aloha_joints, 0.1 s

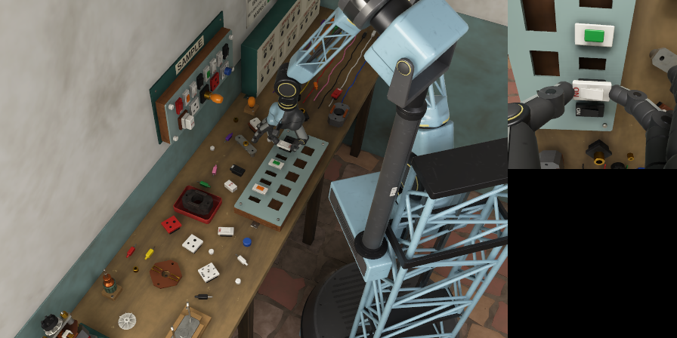R joints -6 26 34 130 -30 31 16, 452 283 886, 1 0 -100, 67 74 0, 41, tips 0 -34 175, 30 97 176, 0 30 178, -30 108 170. Torso joints 463. Camera -799 734 2347, 61 -17 -77, -26 -97 1
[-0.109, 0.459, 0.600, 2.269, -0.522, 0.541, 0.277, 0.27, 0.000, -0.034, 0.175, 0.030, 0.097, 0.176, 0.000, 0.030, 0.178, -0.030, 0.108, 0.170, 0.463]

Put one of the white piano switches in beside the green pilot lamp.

[-0.148, 0.476, 0.603, 2.279, -0.546, 0.527, 0.350, 0.17, 0.000, -0.010, 0.168, 0.030, 0.097, 0.176, 0.000, -0.005, 0.163, -0.030, 0.108, 0.170, 0.462]
